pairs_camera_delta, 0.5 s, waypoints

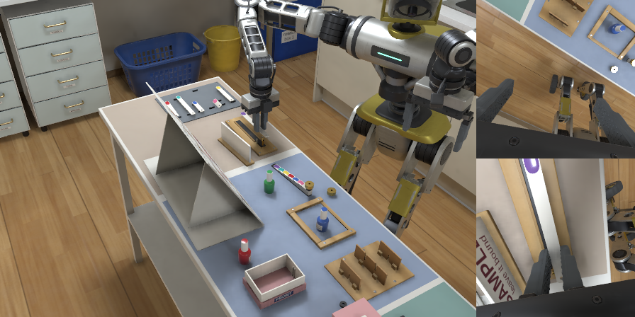R 69 -101 1616, 1 80 61, 87 -30 39, 15. L 432 -53 1134, 1 80 61, -73 -41 54, 110. Base. Camera 950, -1 -80 -61

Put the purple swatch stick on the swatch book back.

R: position x=-4 y=+2 z=+0 rotation rx=+0.3 ry=+0.0 rz=+0.0 grip=-15 | L: position x=+0 y=+0 z=+0
